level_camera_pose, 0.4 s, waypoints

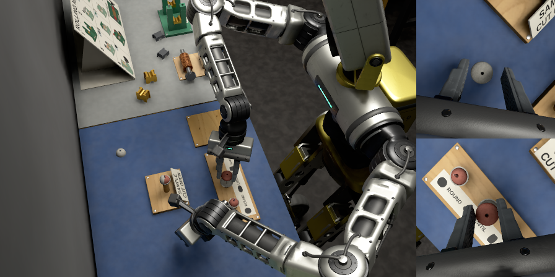R 49 1040 616, -8 94 -33, -97 0 23, 30. L -52 1071 477, -31 91 29, 68 0 73, 45. Base. Camera 1119, 0 82 58, 100 0 0
R512760404492594467403500523030 L487768369469591529568500573045 B500500500

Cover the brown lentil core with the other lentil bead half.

R512763404492594467403500523029 L487775369469591529568500573045
